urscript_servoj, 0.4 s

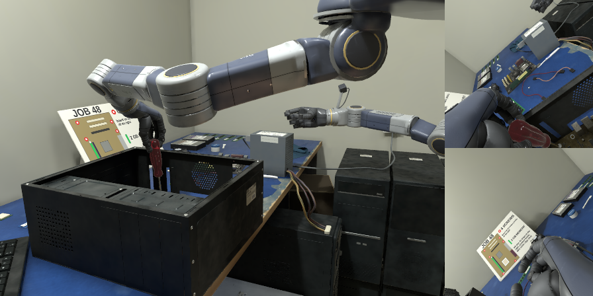R joints 36 39 -54 68 115 -46 4, 597 -28 226, -12 99 -5, 99 12 1, 8, tips 18 31 106, 18 63 108, 7 44 74, -10 40 66, -21 39 60. L joints 71 78 -76 51 115 -79 -76, 526 475 192, 10 -10 -99, -63 76 -14, 23, tips 15 -29 124, 21 -68 125, 4 -66 125, -13 -62 121, -28 -65 109. Torso joints 669. Base. Camera -417 693 411, 88 -40 -24, -42 -91 -2
servoj([0.6222, 0.6786, -0.9479, 1.1934, 2.0152, -0.8103, 0.0630]) # right
rq_move(234) # right
set_thumb([0.018, 0.031, 0.106]) # right
set_index([0.018, 0.063, 0.108]) # right
set_middle([0.007, 0.044, 0.074]) # right
set_ring([-0.010, 0.040, 0.066]) # right
set_little([-0.021, 0.039, 0.060]) # right
servoj([1.2426, 1.3574, -1.3186, 0.8880, 1.9994, -1.3845, -1.3291]) # left
rq_move(194) # left
set_thumb([0.015, -0.029, 0.124]) # left
set_index([0.021, -0.068, 0.125]) # left
set_middle([0.004, -0.066, 0.125]) # left
set_ring([-0.013, -0.062, 0.121]) # left
set_little([-0.028, -0.065, 0.109]) # left
set_torso([0.669])
set_base([0.000, 0.000, 0.0000])

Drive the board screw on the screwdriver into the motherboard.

servoj([0.6210, 0.6821, -0.9474, 1.1919, 2.0159, -0.8102, 0.0659]) # right
set_thumb([0.018, 0.030, 0.106]) # right
set_little([-0.021, 0.040, 0.060]) # right
servoj([1.4695, 1.4548, -1.5538, 1.3489, 1.7828, -0.8622, -0.3784]) # left
rq_move(235) # left
set_thumb([0.020, -0.066, 0.107]) # left
set_index([0.020, -0.042, 0.114]) # left
set_middle([0.005, -0.053, 0.120]) # left
set_ring([-0.013, -0.063, 0.121]) # left
set_little([-0.028, -0.066, 0.109]) # left
set_torso([0.667])
set_base([0.000, 0.000, -0.0001])
